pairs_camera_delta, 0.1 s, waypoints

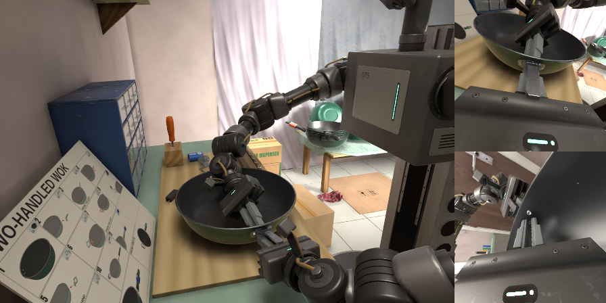R 71 175 643, 36 60 -71, -62 73 30, 8. L 83 193 616, -34 -9 94, 93 -17 32, 7. Base. Camera 475, -5 -93 -36

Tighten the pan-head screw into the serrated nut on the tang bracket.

R: position x=+0 y=+0 z=+0 rotation rx=+16.9 ry=+27.7 rz=-32.4 grip=-8 | L: position x=+0 y=+0 z=+0 rotation rx=+0.1 ry=+0.1 rz=+0.1 grip=-6 | base forward=+0 left=+0 turn_left=+0.0
